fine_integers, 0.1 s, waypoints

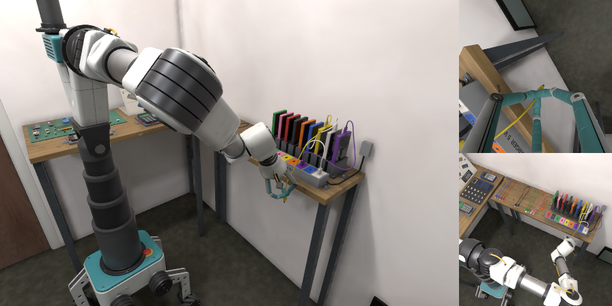R 452 -503 812, 51 -3 -86, -36 90 -25, 0, tips 0 -1 200, 5 4 198, -4 6 201. Base. Camera -181 -922 1358, 58 66 -47, 75 -66 0
45153,-50338,81155,-5758,25501,-1999,0,0,-108,19987,517,432,19792,-386,584,20055,0,0,0

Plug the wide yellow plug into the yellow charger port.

45562,-44087,90962,-2139,27372,-897,2781,0,2103,18984,-1505,-855,18779,2222,-1256,18601,-25,-18,1
